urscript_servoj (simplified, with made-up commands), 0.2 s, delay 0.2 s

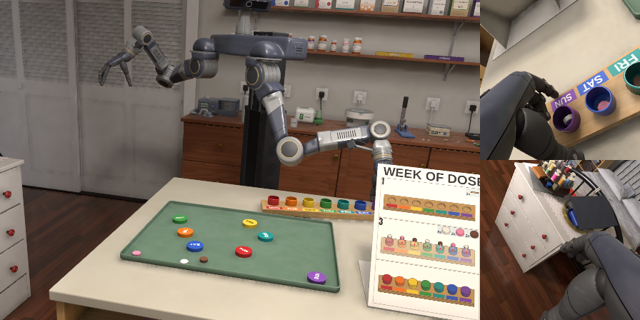R joints 80 78 -53 115 68 -100 36, 420 -369 1101, 0 0 -100, 97 -26 0, 96, tips 15 -12 123, 21 106 124, 4 106 125, -13 107 122, -28 104 102. L joints 96 40 42 74 10 -94 -72, -71 667 839, 0 0 -100, -51 -86 0, 57, tips 17 2 125, 15 -97 125, 6 -44 74, -10 -40 66, -22 -39 59. Torso joints 576. Base. Camera 1013 1368 1290, -57 -77 -27, -81 58 7
right: servoj([1.3912, 1.3674, -0.9282, 2.0031, 1.1801, -1.7449, 0.6328])
right: rq_move(0)
right: set_thumb([0.015, -0.012, 0.123])
right: set_index([0.021, 0.106, 0.124])
right: set_middle([0.004, 0.106, 0.125])
right: set_ring([-0.013, 0.107, 0.122])
right: set_little([-0.028, 0.104, 0.102])
left: servoj([1.6714, 0.6903, 0.7354, 1.2950, 0.1757, -1.6458, -1.2605])
left: rq_move(103)
left: set_thumb([0.017, 0.002, 0.125])
left: set_index([0.015, -0.097, 0.125])
left: set_middle([0.006, -0.044, 0.074])
left: set_ring([-0.010, -0.040, 0.066])
left: set_little([-0.022, -0.039, 0.059])
set_torso([0.576])
set_base([0.000, 0.000, 0.0000])

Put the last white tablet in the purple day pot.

left: servoj([1.6758, 0.6985, 0.7300, 1.3049, 0.1700, -1.6669, -1.2583])
left: rq_move(97)
left: set_thumb([0.014, 0.003, 0.124])
left: set_little([-0.021, -0.039, 0.059])
set_base([0.000, 0.000, 0.0002])
